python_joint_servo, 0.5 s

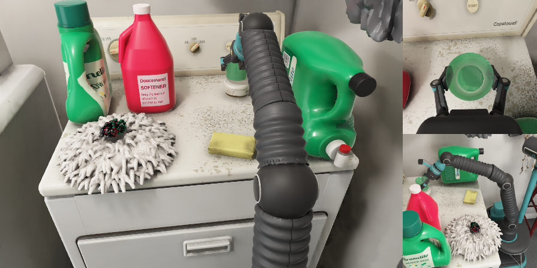R joints 95 9 61 3 63 -4, 18 -623 96, -2 -74 -67, -100 2 0, 72. Torso joints 135. Camera 238 233 446, -10 -81 -57, -99 13 0
arm.servo_j([1.653, 0.160, 1.062, 0.048, 1.091, -0.065])
arm.gripper.move(0.072)
torso.move(0.135)

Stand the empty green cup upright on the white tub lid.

arm.servo_j([1.664, 0.157, 1.106, 0.058, 1.059, -0.079])
arm.gripper.move(0.062)
